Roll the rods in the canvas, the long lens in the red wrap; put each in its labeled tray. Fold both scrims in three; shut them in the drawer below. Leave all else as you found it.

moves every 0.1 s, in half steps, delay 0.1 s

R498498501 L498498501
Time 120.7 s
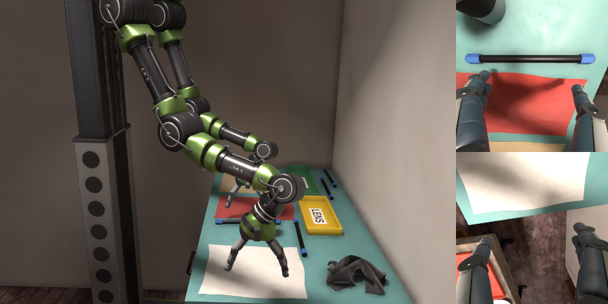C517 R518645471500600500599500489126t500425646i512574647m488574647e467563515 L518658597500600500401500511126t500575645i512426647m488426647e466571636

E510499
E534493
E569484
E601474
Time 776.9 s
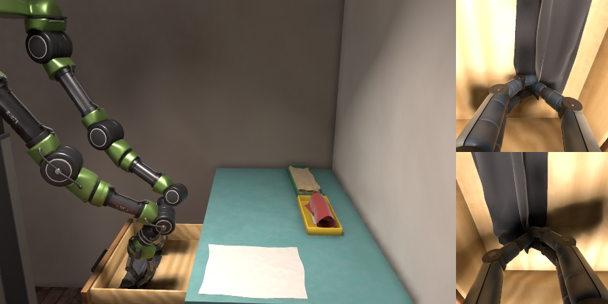C517 R427693530491600500599509494000t500493644i512503646m488503646e380589517 L430693581491600501401491506000t500507644i512498647m488497646e386587602

R504496500502500494500t500511493i500493495m500493495 L504496500498500494500t500488493i500507494m500507495
R506496500500500492500t500493499i500511499m500511500 L506496500498500492500t500507500i500489500m500489500
R506496498499500490500t500481501i500522500m500518500 L506496500499500490500t500520501i500479500m500482500
R508496500499500490500t500477502i500521501m500522501 L510496499499500490500t500523502i500480500m500478501
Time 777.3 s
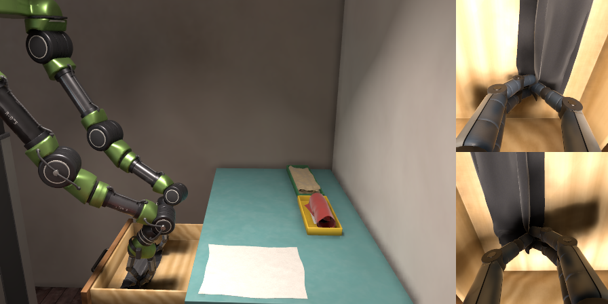C517 R428693530494600500600506494000t500491643i512507645m488507645e377590516 L431693581494600500400494506000t500509643i512493646m488492645e384589603

R508496500499500490500i500518501m500518501 L510496499499500490500i500481500m500482501
R510496499499500490500t500493501i500509501 L510496501499500490500t500507500i500490500m500490500
R508498500499500490500t500498500i500504500 L510496501499500490500m500496500
R508496500499500490500m500501500 L508496500499500490500
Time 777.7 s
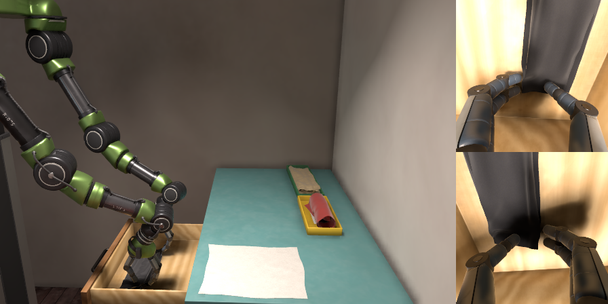C517 R430693530500600500600500494040t500471646i512528647m488527646e374592516 L433693581500600500400500506040t500530645i512473646m488472646e381591604

R508496500499500490500 L508498500499500490500
R508496500499500490500 L508496500499502490500
R510496499499500490500 L508496500499502490500
R510498499499500490500 L508496500499500490500
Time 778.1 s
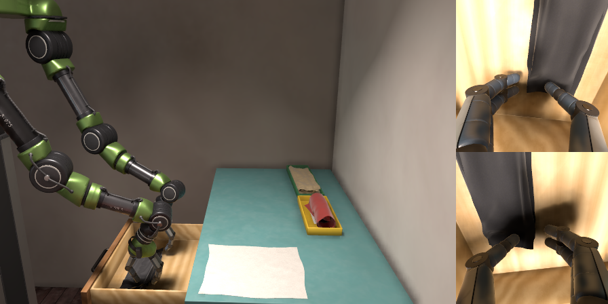C517 R432692530506600500600494494040t500471645i512528646m488528646e371593516 L435692581506600500400506506040t500530645i512473646m488472646e378592604

R508498500500500492500 L506498500500500492500
R504498500500498494500 L506498500
hold
L500498500500500498500
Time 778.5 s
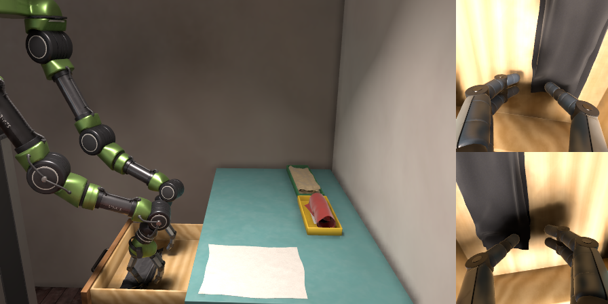C517 R434692530510599499599490494040t500471645i512528646m488528646e370594515 L437692581509600499401509506040t500530645i512472646m488472646e377593605

hold
L498498500
hold
R498494500 L498494500
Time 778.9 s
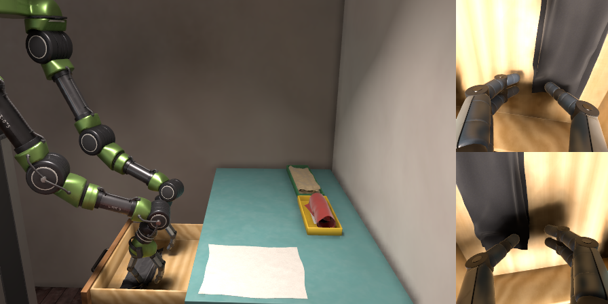C517 R434692530510599499599490495040t500471645i512528646m488528646e370594515 L437692581510599499401510506040t500530645i512472646m488472646e377593605

R496488498500502498500 L498488500500500498500
R496474496500502496500 L496476498500500496500
R494460494500502494500 L494462496500500494500
R493448488499500490500 L494450492499500490500
